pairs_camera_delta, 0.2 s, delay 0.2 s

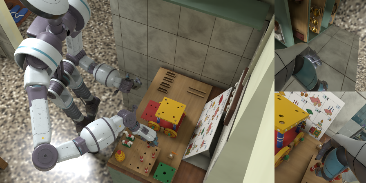R 63 283 1751, 3 54 84, 90 36 -26, 24, tips 21 36 153, 34 80 155, 9 80 154. L -40 -101 2292, -15 -59 79, -72 -48 -49, 56, tips 22 -19 153, 30 -96 155, 6 -96 154. Base. Camera 2585, -3 -54 -84

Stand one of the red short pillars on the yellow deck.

R: position x=+1 y=+10 z=+14 rotation rx=-0.1 ry=+0.1 rz=+0.0 grip=-10 thumb thumb_x=+0 thumb_y=+4 thumb_z=+0 index index_x=+0 index_y=-6 index_z=+0 middle middle_x=+0 middle_y=-5 middle_z=+0 | L: position x=+0 y=+0 z=+0 thumb thumb_x=+0 thumb_y=+0 thumb_z=+0 index index_x=+0 index_y=+0 index_z=+0 middle middle_x=+0 middle_y=+0 middle_z=+0 | base forward=+0 left=+0 turn_left=+0.0
